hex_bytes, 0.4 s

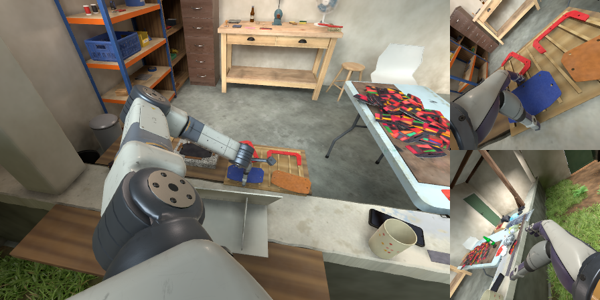R 540 336 -156, 30 30 91, 95 1 -32, 96, tips 15 -12 123, 21 106 124, 4 106 125, -13 107 122, -28 104 102. L 88 648 587, 0 100 0, -18 0 -98, 96, tips 15 12 123, 24 -105 124, 7 -106 125, -9 -40 66, -21 -39 60. Base. Head 62 41. Camera 678, 0 66 75, 100 0 0

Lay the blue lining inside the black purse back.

8008008008008008000008008008008008008008008008008008008008008008008107EC8438008008000008008008008008008007F2801800800800800800800800800800800800800
